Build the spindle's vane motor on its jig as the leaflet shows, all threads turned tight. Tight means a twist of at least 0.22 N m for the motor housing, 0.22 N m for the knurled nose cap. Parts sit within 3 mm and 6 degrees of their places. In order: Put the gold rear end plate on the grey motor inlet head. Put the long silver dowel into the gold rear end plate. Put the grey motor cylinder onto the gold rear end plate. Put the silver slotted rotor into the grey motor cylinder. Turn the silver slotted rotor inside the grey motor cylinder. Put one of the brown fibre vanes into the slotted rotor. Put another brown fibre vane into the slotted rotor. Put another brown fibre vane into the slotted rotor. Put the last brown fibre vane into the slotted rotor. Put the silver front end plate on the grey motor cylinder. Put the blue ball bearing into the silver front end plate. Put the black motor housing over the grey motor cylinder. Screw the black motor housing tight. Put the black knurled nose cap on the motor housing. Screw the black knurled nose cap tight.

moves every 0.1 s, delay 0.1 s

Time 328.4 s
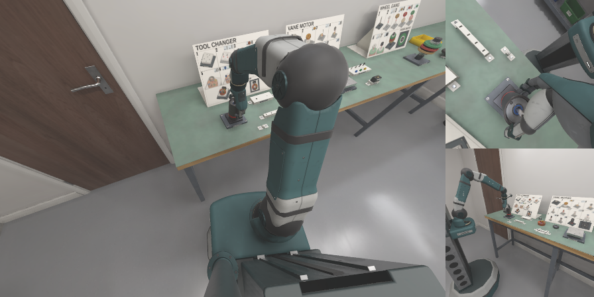C558 R516628394474580554535560428075t509501624i525591625m506592625e532533305

Rt505497500i499503500
R500499501500497500500
R502493502500482500500
R504487502500465500500
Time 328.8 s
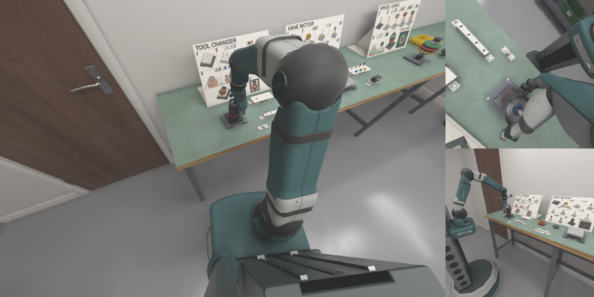C558 R516627395472580553538560429086t514496624i524598625m506597625e533533305

R504483503500456500500
R503483504500455500500
R502483505500455500500
R501484505500455500500
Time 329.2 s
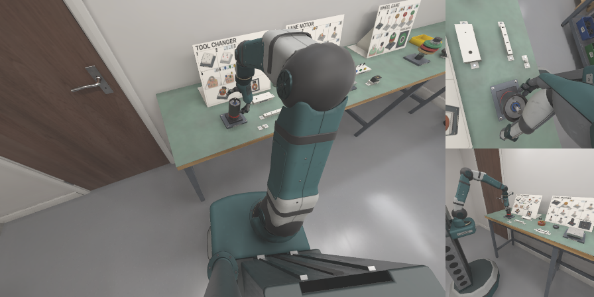C558 R516621395446580527572560464086t515496624i524597625m506597625e535533305

R500484505500454500500
R500484505500454500500
R500484505500454500500
R499485504501456500500
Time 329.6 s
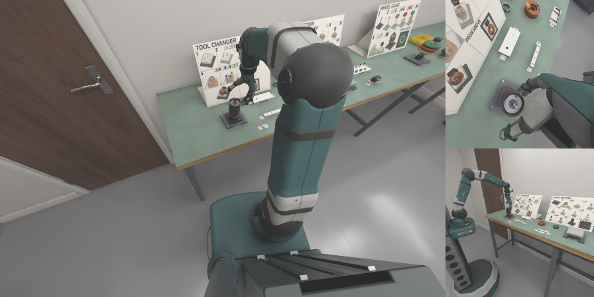C558 R516614395441580488578560516086t515496624i524597625m506597625e535535308

R498488503501464500500
R498491502500474500500
R499495501500486500500
hold
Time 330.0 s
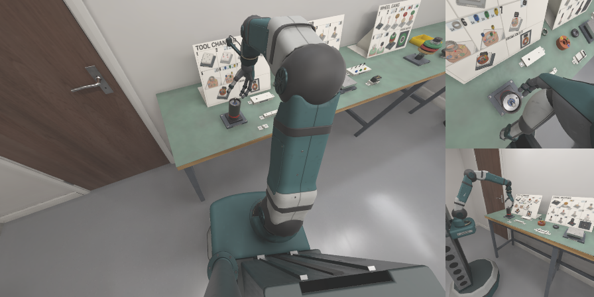C558 R516609396453580463563560550086t515496624i524597625m506597625e535536311

hold
hold
hold
hold
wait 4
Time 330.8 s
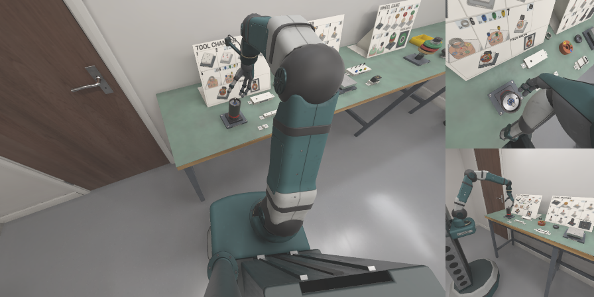C558 R516609396453580462562560550086t515496624i524597625m506597625e535536311

Rm500499500
Rt501498500i498502500m499488499
Rt501495500i495505500m498464486
Rt500493499i493507499m499451463
Rt500494499i494505498m501464456
hold
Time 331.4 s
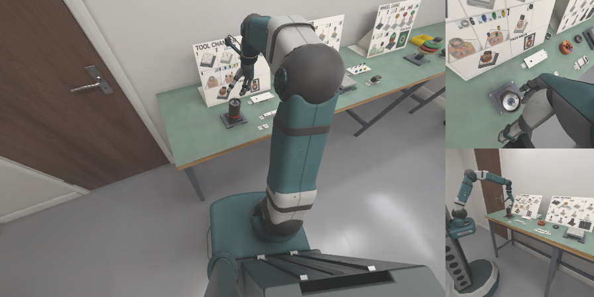C558 R516609396453580462562560550072t515491624i518604624m505551599e535536311

Rm501496488
Rm501499494
Rm500500496
hold
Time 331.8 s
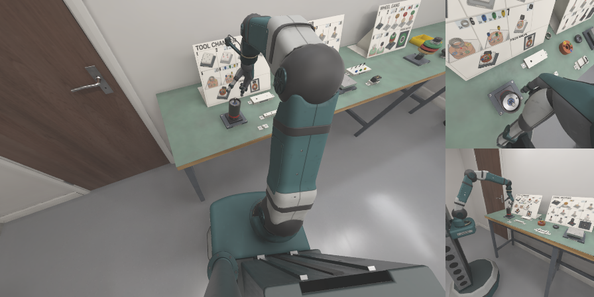C558 R516609396453580462562560550070t515488623i516602625m506543576e535536311

R507494503501501500500t500509501i500491500
R522480510505505500500
R538474517508509501500t500508501i500496500
R547479521510512501500t500506500i500499499
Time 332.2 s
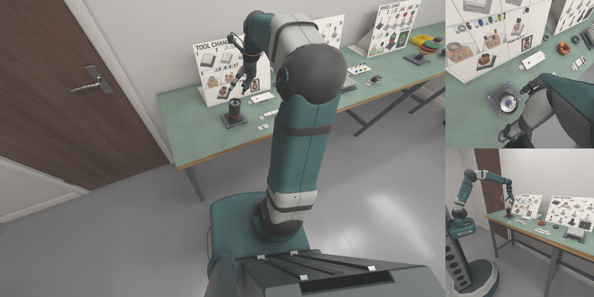C558 R520606398452581466563559550059t515495624i516594626m506544575e537535310

R551488524511512500500t500506501i500494501m500500499
R552494524512512500500t500503500i500498500
R553497524512512499500
R553500524513512499500
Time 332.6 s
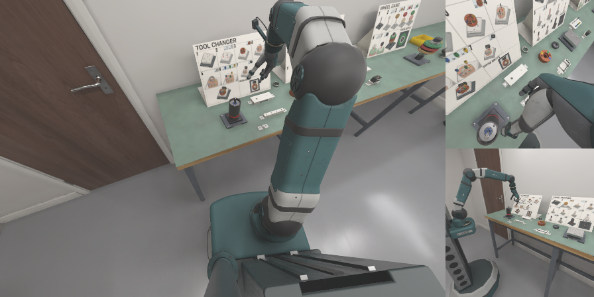C558 R543599409448585490573551547051t515502625i516591626m506544574e544535309

R554502524513511499500
R554503524512510498500
R554505524512510498500
R553507525512510498500
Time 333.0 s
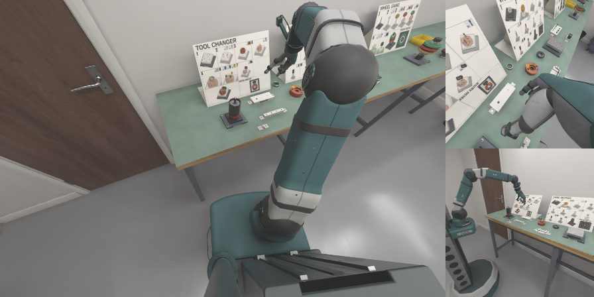C558 R564600420449585512580541543052t515501624i516592625m506544574e550537312

R553508524513509497500
R553509524513509497500
R552511524512508497500
R553512525512508496500
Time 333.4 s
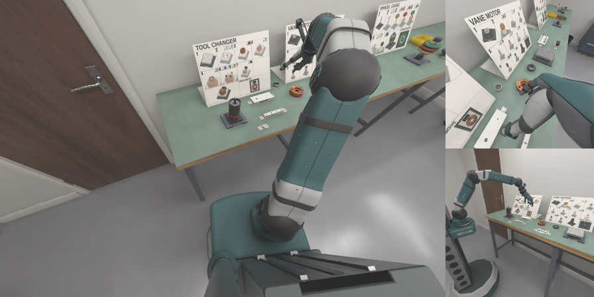C558 R586603431456583533587531538052t515501624i516592625m506544574e557542317

R552514524512507496500
R552515524512507496500
R551517524512507496500
R551519524512507496500
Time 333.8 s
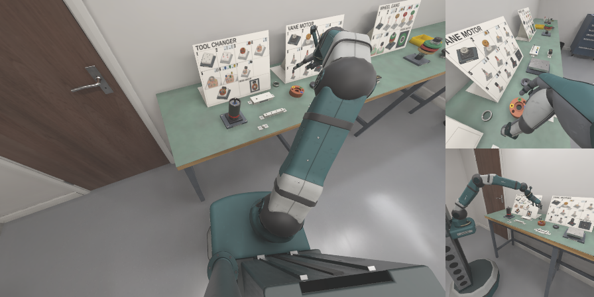C558 R607608442464579550592521533052t515501624i516592625m506544574e565550325

R550521524511506496500
R549523524511506496500
R548527523511506495500
R546530522511505495500
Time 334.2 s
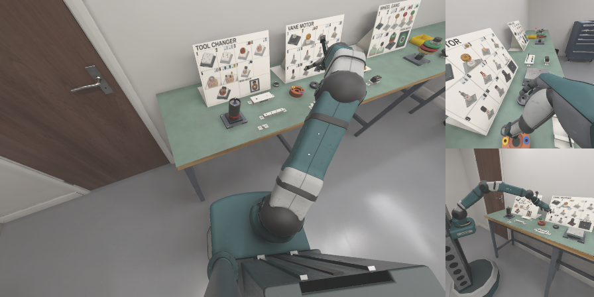C558 R628617452474572564596511527052t515501624i516592625m506544574e574565333

R542535520510504496500
R537542518509504496500
R529543514507503497500
R517536508505502498500
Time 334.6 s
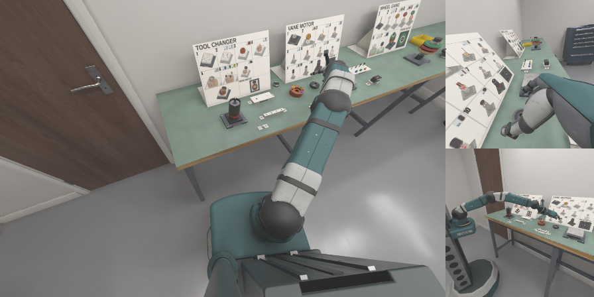C558 R645631461482565574597502523052t515501624i516592625m506544574e582586339

R508523503
R503510500
hold
hold
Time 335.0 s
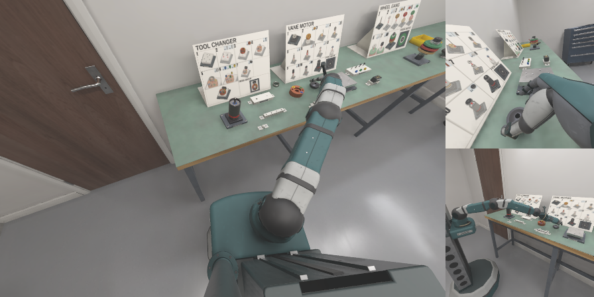C558 R648639462483563576598500521052t515501624i516592625m506544574e583591340

hold
hold
R500509500
R501518500
R501523500
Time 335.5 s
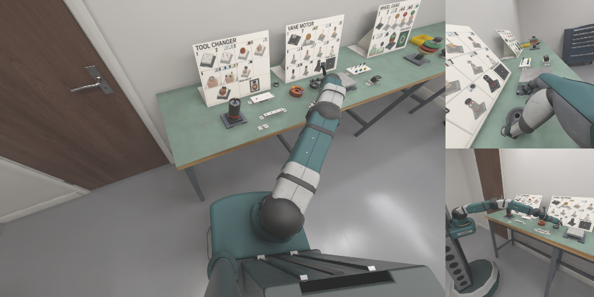C558 R648642462483563576598500521052t515501624i516592625m506544574e584593341

R500521500
R500513500
hold
hold
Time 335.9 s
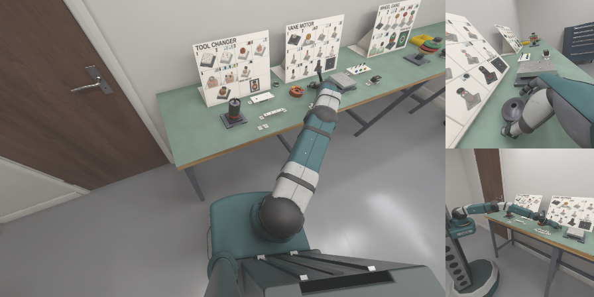C558 R648649462483563576598500521052t515501624i516592625m506544574e584596341

Rt500505500i500495500
hold
Rt500505500i500495500
Rt500505500i500495500
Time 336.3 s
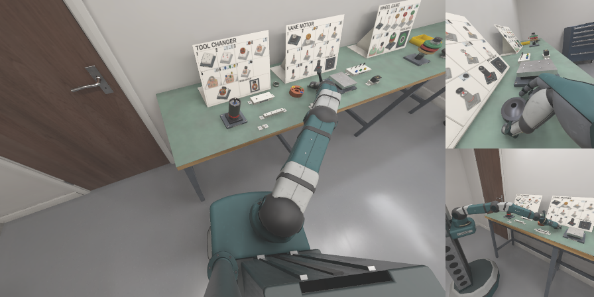C558 R648649462483563576598500521046t515505624i516588625m506544574e584596341

Rt500505500i500495500
Rt500499500i500495500
R500500500i500495500
Ri500495500
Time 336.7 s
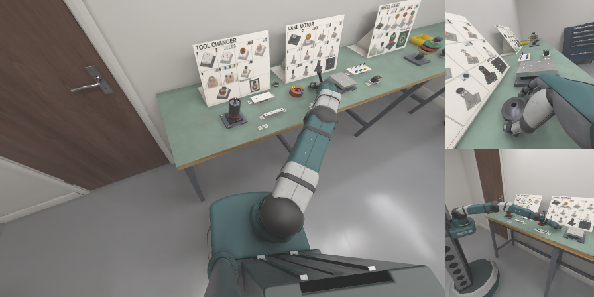C558 R648649462483563576598500521041t515507624i516582625m506544574e584596341

Ri500495500
Ri500495500
Rt500502500i500499500
Rt500506500i500495499m500500499
Rt500511500i500491499m500500497
Rt501514500i501488498
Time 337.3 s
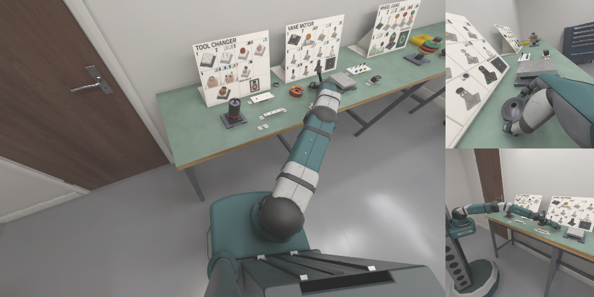C558 R648649462483563576598500521037t515508624i515576625m506544573e584596341

Ri501488498m500500497
Rt501514499i502486498m500500497
Ri501486498m500500497
Rm500500497
Rm500500497
R500498500
